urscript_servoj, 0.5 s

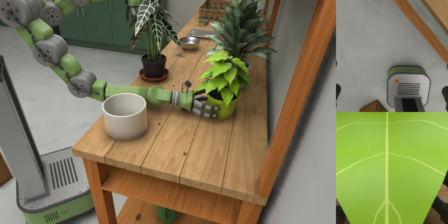R joints 31 26 -3 65 -48 -4 140, 700 -589 48, 83 -56 -6, -56 -83 0, 107, tips 18 -62 147, 18 61 147, -18 55 147, -18 -55 147. L joints -1 46 59 9 119 149 -151, 652 190 194, 0 0 -100, 0 -100 0, 126, tips 18 74 147, 18 -74 147, -18 -74 147, -18 74 147. Torso joints 692. Camera 118 -1273 610, 38 73 -57, 89 -46 2
servoj([0.5485, 0.4609, -0.0439, 1.1324, -0.8351, -0.0691, 2.4414]) # right
rq_move(39) # right
set_thumb([0.018, -0.062, 0.147]) # right
set_index([0.018, 0.061, 0.147]) # right
set_middle([-0.018, 0.055, 0.147]) # right
set_ring([-0.018, -0.055, 0.147]) # right
servoj([-0.0119, 0.8023, 1.0271, 0.1504, 2.0715, 2.6080, -2.6286]) # left
rq_move(0) # left
set_thumb([0.018, 0.074, 0.147]) # left
set_index([0.018, -0.074, 0.147]) # left
set_middle([-0.018, -0.074, 0.147]) # left
set_ring([-0.018, 0.074, 0.147]) # left
set_torso([0.692])

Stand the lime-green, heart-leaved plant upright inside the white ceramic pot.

servoj([0.5410, 0.1578, 0.4180, 1.1331, -0.4413, -0.2669, 2.1399]) # right
rq_move(82) # right
set_thumb([0.018, -0.032, 0.147]) # right
set_index([0.018, 0.017, 0.145]) # right
set_middle([-0.018, 0.014, 0.143]) # right
set_ring([-0.018, -0.013, 0.141]) # right
servoj([-0.0099, 0.7957, 1.0371, 0.1490, 2.0706, 2.6103, -2.6321]) # left
